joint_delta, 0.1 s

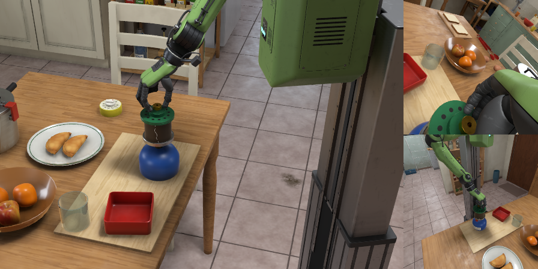R joints -55 82 106 -12 76, 312 -434 247, -3 -2 -100, 99 13 -3, 31, tips 16 23 124, 24 69 125, 6 70 125, -10 41 62. Torso joints 940. Base. Camera 412 947 1086, -14 -82 -56, -99 16 1

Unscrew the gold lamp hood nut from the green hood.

R531437552342590501t499500500i500501501m500500500r500499503 B500500500
